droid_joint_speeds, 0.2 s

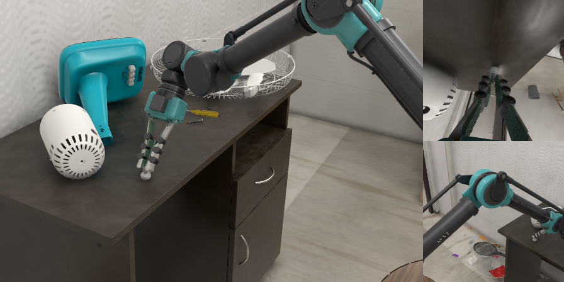R joints 18 56 125 36 101 76, 964 -132 39, 0 60 -80, -100 0 0, 8. Camera 266 836 712, 43 -78 -46, -87 -49 3

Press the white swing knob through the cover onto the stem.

[-0.21, -0.21, -0.06, -0.67, -0.26, 0.09, 0.95]
